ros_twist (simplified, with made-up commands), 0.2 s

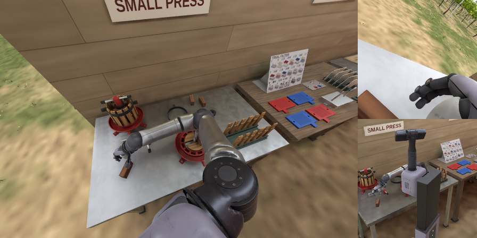R 451 32 95, -11 14 -98, 80 60 0, 40, tips 13 13 104, 20 65 105, 5 66 105, -8 34 55. Base. Head -40 52. Camera 108 -50 711, 47 -39 -79, -64 -77 0

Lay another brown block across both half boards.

twist: {linear: {x: -0.003, y: 0.001, z: -0.095}, angular: {x: 0.00, y: 0.00, z: 0.00}}
gripper: {position: 0.040}
thumb: {thumb_x: 0.000, thumb_y: 0.000, thumb_z: 0.000}
index: {index_x: 0.000, index_y: 0.000, index_z: 0.000}
middle: {middle_x: 0.000, middle_y: 0.000, middle_z: 0.000}
ring: {ring_x: 0.000, ring_y: 0.000, ring_z: 0.000}
cmd_vel: {linear: {x: 0.000, y: 0.000}, angular: {z: 0.00}}
head: {pan: 0.00, tilt: 0.00}
